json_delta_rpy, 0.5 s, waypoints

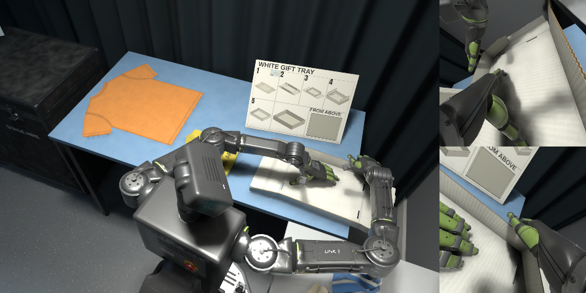R 590 -417 817, 13 5 -99, 98 16 13, 0, tips 64 96 80, 24 76 104, 4 85 111, -13 77 105, -32 68 91. L 472 -273 794, 1 0 -100, -50 86 0, 96, tips 16 38 104, 21 -132 105, 0 -150 105, -13 -131 104, -31 -125 83. Base. Camera -323 -269 1892, 56 29 -78, 48 -88 1

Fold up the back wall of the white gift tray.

{"right": {"position": {"x": 23.9, "y": 24.0, "z": -7.3}, "rotation": {"roll": 0.2, "pitch": -0.1, "yaw": 0.3}, "thumb": {"thumb_x": 0.0, "thumb_y": -0.1, "thumb_z": 0.1}, "index": {"index_x": 0.0, "index_y": 3.3, "index_z": 0.1}, "middle": {"middle_x": 0.0, "middle_y": -0.1, "middle_z": 0.0}, "ring": {"ring_x": 0.0, "ring_y": 1.1, "ring_z": 0.0}, "little": {"little_x": 1.3, "little_y": 0.3, "little_z": 0.3}}, "left": {"position": {"x": 1.3, "y": 1.1, "z": -12.6}, "rotation": {"roll": 0.3, "pitch": 0.2, "yaw": 0.2}, "thumb": {"thumb_x": -1.7, "thumb_y": -1.7, "thumb_z": 1.4}, "index": {"index_x": -0.8, "index_y": 1.5, "index_z": 1.5}, "middle": {"middle_x": 1.3, "middle_y": 4.3, "middle_z": 4.4}, "ring": {"ring_x": 0.1, "ring_y": -0.1, "ring_z": 0.1}, "little": {"little_x": 0.1, "little_y": 0.3, "little_z": 0.4}}, "base": {"forward": 0.0, "left": 0.1, "turn_left": 0.1}}
